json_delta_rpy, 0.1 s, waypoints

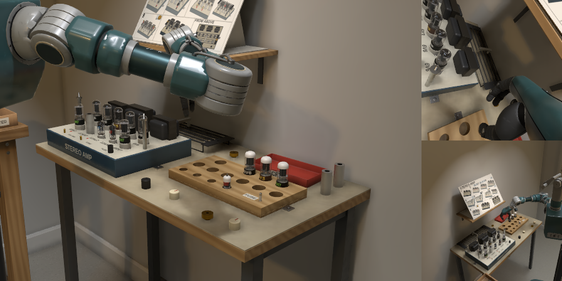R 480 -246 984, 2 -10 -99, 95 31 -1, 40, tips 15 19 125, 24 75 125, 7 74 125, -10 40 66, -22 39 59. Base. Camera -825 -877 1361, 87 38 -31, 40 -92 1

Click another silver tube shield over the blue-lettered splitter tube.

{"arm": {"position": {"x": -2.7, "y": -52.8, "z": -5.9}, "rotation": {"roll": 1.4, "pitch": 0.4, "yaw": 0.6}, "thumb": {"thumb_x": 0.8, "thumb_y": 0.3, "thumb_z": 0.0}, "index": {"index_x": 0.0, "index_y": 0.7, "index_z": 0.4}, "middle": {"middle_x": 0.1, "middle_y": 0.8, "middle_z": 0.2}, "ring": {"ring_x": -0.4, "ring_y": 0.1, "ring_z": -0.1}, "little": {"little_x": 0.3, "little_y": -0.9, "little_z": -0.9}}, "base": {"forward": 0.0, "left": 0.6, "turn_left": 0.0}}
